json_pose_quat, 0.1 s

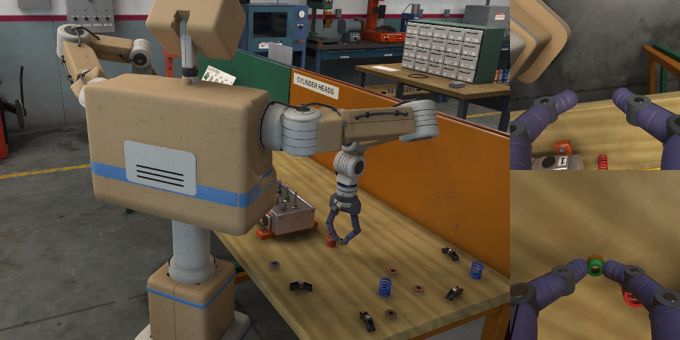R 293 -334 57, 1 0 -100, 18 98 0, 10, tips 0 -13 146, 0 13 146. L 327 376 231, 0 0 -100, 71 70 0, 30, tips 0 23 146, 0 -23 147. Base. Camera -929 -598 750, 85 38 -37, 42 -91 3
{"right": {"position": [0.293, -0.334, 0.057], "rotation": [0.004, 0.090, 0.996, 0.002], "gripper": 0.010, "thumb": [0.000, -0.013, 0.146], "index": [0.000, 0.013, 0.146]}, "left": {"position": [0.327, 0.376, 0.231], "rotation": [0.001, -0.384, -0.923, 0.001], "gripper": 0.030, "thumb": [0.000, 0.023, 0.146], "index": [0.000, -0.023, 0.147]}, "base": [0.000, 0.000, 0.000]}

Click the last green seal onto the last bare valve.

{"right": {"position": [0.305, -0.305, 0.099], "rotation": [0.002, 0.090, 0.996, 0.001], "gripper": 0.000, "thumb": [0.000, -0.007, 0.144], "index": [0.000, 0.004, 0.142]}, "left": {"rotation": [0.001, -0.384, -0.923, 0.002]}}
